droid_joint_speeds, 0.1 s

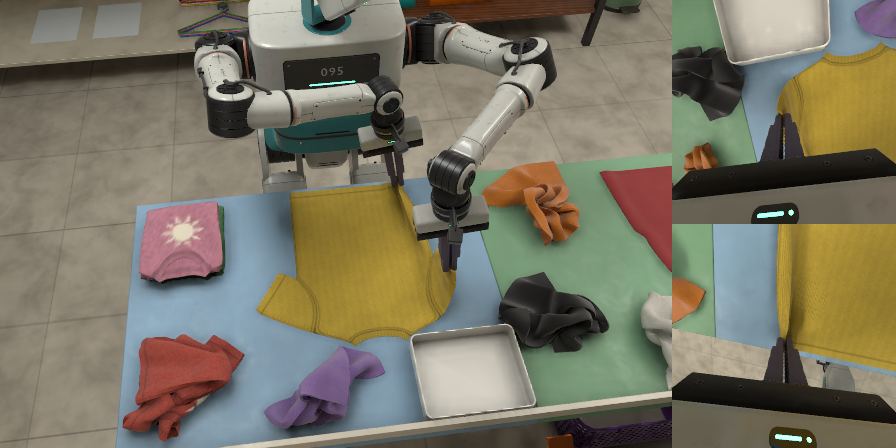R joints 110 -3 -95 105 -75 70 -74, 282 130 34, 1 17 -99, 1 -99 -17, 4. L joints 117 24 -114 76 -70 87 -135, 552 181 84, 5 11 -99, 0 -99 -11, 4. Torso joints 210. Base. Camera 1194 -113 1115, -60 7 -80, 12 99 -1

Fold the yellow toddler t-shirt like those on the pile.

[0.03, 0.19, 0.04, 0.22, -0.05, -0.08, 0.05, 0.99, 0.06, -0.33, 0.04, -0.15, 0.00, 0.14, 0.17, 0.99, 0.001, 0.000, 0.000, 0.00]
